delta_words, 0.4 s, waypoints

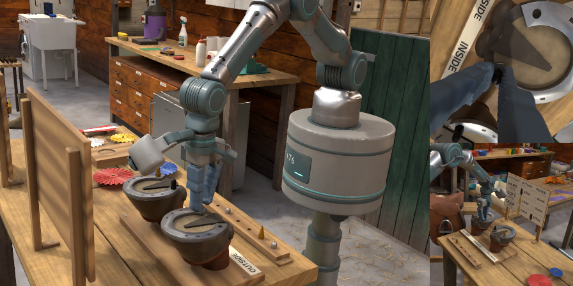R -12 487 952, 0 100 -1, -66 0 -75, 12. Base. Camera 622, 2 34 94, 100 -5 0

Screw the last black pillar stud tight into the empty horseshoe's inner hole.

R left 2 down 1 away 3 cw 35 close 11 B500500500
